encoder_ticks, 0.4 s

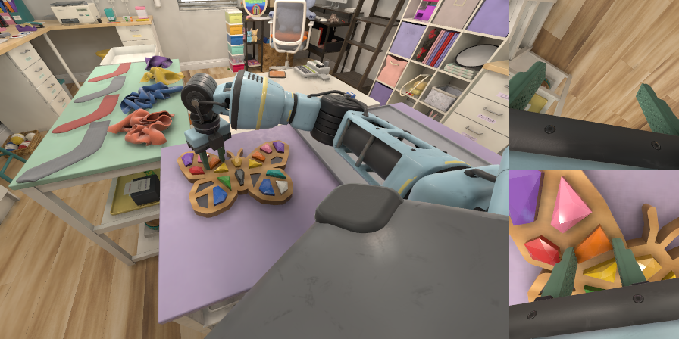R joints 108 39 -72 86 -102 98 46, 588 -250 35, 1 0 -100, -3 -100 -1, 43. L joints 15 126 40 110 128 -94 39, 414 335 286, 0 0 -100, 0 100 0, 110. Torso joints 329. Base. Head -43 46. Camera 198 -55 431, 51 -47 -72, -68 -73 0
3280,2496,1234,3025,892,3163,2569,43,2218,3481,2503,3298,3508,983,2493,110,329,0,0,2048,1560,2570

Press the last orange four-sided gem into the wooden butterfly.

3282,2496,1235,3025,893,3165,2568,58,2218,3482,2503,3298,3508,984,2493,110,329,0,0,2048,1561,2570
